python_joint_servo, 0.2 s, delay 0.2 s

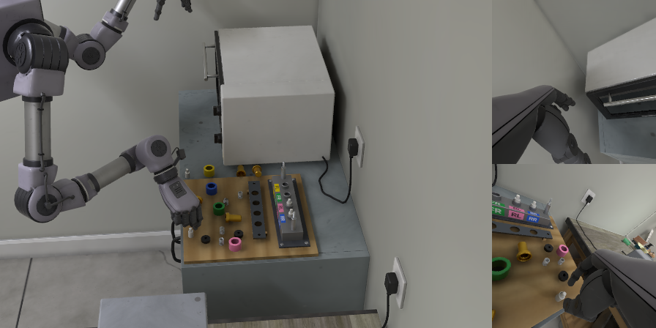R joints -24 18 119 -21 -92 87, 279 -442 50, 0 0 -100, 17 -99 0, 10, tips 15 28 124, 22 65 126, 5 43 74, -11 40 66, -27 37 60. L joints 44 -13 97 -14 -103 -2, 616 192 328, 0 0 -100, -100 0 0, 96, tips 15 12 123, 26 -105 124, 5 -106 125, -16 -106 122, -40 -102 103. Torso joints 697. Base. Camera -442 -1766 1354, 45 66 -59, 82 -57 0
right.servo_j([-0.424, 0.316, 2.081, -0.362, -1.611, 1.518])
right.gripper.move(0.010)
right.move_thumb(0.015, 0.028, 0.124)
right.move_index(0.022, 0.065, 0.126)
right.move_middle(0.005, 0.043, 0.074)
right.move_ring(-0.011, 0.040, 0.066)
right.move_little(-0.027, 0.037, 0.060)
left.servo_j([0.761, -0.234, 1.688, -0.239, -1.800, -0.028])
left.gripper.move(0.096)
left.move_thumb(0.015, 0.012, 0.123)
left.move_index(0.026, -0.105, 0.124)
left.move_middle(0.005, -0.106, 0.125)
left.move_ring(-0.016, -0.106, 0.122)
left.move_little(-0.040, -0.102, 0.103)
torso.move(0.697)
base.move(0.000, 0.000, 0.000)

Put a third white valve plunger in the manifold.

right.servo_j([-0.420, 0.308, 2.064, -0.366, -1.593, 1.512])
right.gripper.move(0.011)
right.move_middle(0.005, 0.043, 0.073)
right.move_ring(-0.012, 0.040, 0.066)
right.move_little(-0.027, 0.037, 0.059)
